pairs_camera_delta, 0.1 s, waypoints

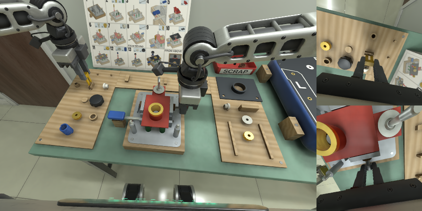R 79 6 446, 0 58 82, 10 -81 57, 17. L -277 -118 524, 0 58 82, 10 -81 57, 23. Base. Head 2 55. Camera 431, 0 -57 -82

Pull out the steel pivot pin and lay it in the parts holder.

R: position x=+51 y=+3 z=-3 rotation rx=+0.1 ry=+0.1 rz=+0.0 grip=-17 | L: position x=+0 y=+9 z=+13 grip=-23 | base forward=+0 left=+0 turn_left=+0.0 | head pan=+1.1 tilt=-0.8
